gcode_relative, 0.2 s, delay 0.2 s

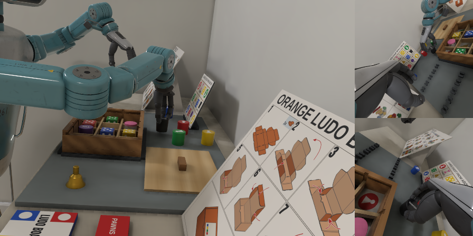R 613 91 69, 0 0 -100, 38 92 0, 33, tips 15 23 124, 21 70 125, 4 72 125. L 456 319 184, 0 -1 -100, -94 34 0, 43, tips 15 -18 124, 21 -76 125, 4 -76 125. Base. Camera 557 -915 347, 10 96 -26, 99 -8 10

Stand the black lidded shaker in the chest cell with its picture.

T1 G91 G1 X-24.0 Y-27.9 Z18.7 A0.0 B0.0 C-10.5 S17.8
T2 G91 G1 X0.0 Y0.0 Z0.0 A0.0 B0.0 C0.0 S42.9
